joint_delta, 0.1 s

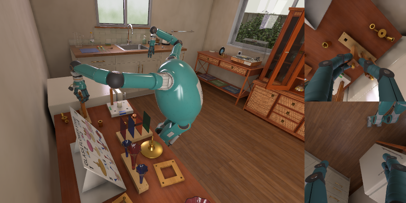R joints 101 119 -45 115 123 -111 -58, 324 -414 330, 0 0 -100, 0 100 0, 126, tips 0 -75 146, 12 74 147, -12 74 147. L joints 110 82 -82 75 -77 91 11, 568 420 171, 0 0 -100, 99 -12 0, 14, tips 0 16 145, 12 -14 146, -12 -15 146. Torso joints 405. Base. Camera -101 1186 737, 20 -84 -51, -96 -27 8

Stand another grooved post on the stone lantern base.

R500501500500500500499500i500500500m500500500 L520503509496501528501486t500489496i500509497m500509497 B500500500
